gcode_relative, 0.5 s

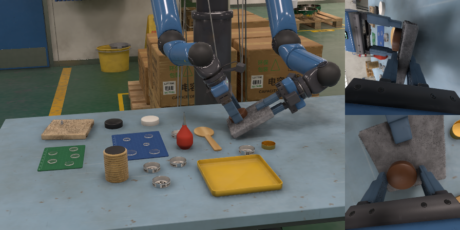R 554 67 852, -3 50 -86, 100 -4 -5, 69. L 570 144 866, 5 -86 -50, -3 50 -87, 23. Base. Camera 2040 -29 1372, -94 -7 -33, -6 100 -3

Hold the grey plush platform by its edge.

T1 G91 G1 X0.2 Y-0.2 Z0.1 A-10.2 B21.6 C-44.2 S68.8
T2 G91 G1 X0.0 Y0.0 Z0.0 A0.0 B0.0 C0.0 S0.0
